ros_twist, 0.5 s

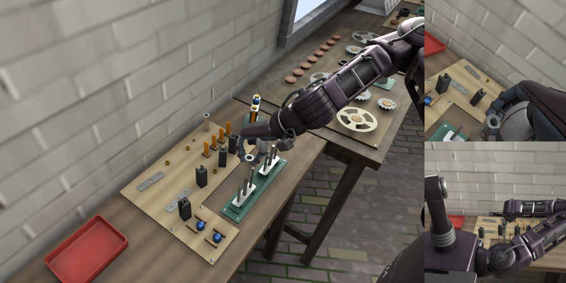R 436 -138 1030, 0 14 -99, 100 0 0, 14, tips 13 25 105, 20 51 105, 5 52 106, -9 35 47, -18 35 43. Base. Camera 223 276 1536, 44 -56 -70, -79 -62 1

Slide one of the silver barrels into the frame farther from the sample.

twist: {linear: {x: 0.001, y: -0.001, z: -0.012}, angular: {x: 0.00, y: 0.00, z: 0.00}}
gripper: {position: 0.000}
thumb: {thumb_x: 0.000, thumb_y: 0.000, thumb_z: 0.000}
index: {index_x: 0.000, index_y: 0.000, index_z: 0.000}
middle: {middle_x: 0.000, middle_y: 0.000, middle_z: 0.000}
ring: {ring_x: 0.000, ring_y: 0.000, ring_z: 0.000}
little: {little_x: 0.000, little_y: 0.000, little_z: 0.000}
cmd_vel: {linear: {x: 0.000, y: 0.000}, angular: {z: 0.000}}
